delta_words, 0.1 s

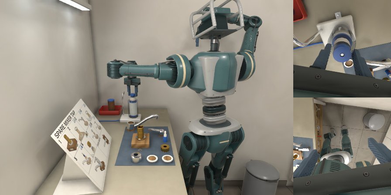R 411 37 1348, 0 100 0, 95 0 32, 110. L -106 370 1260, 0 100 0, 88 0 -47, 47. Base. Camera 570, -1 30 95, 100 2 0

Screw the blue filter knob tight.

R right 0 L right 0 tipaway 0 close 40 B500500500
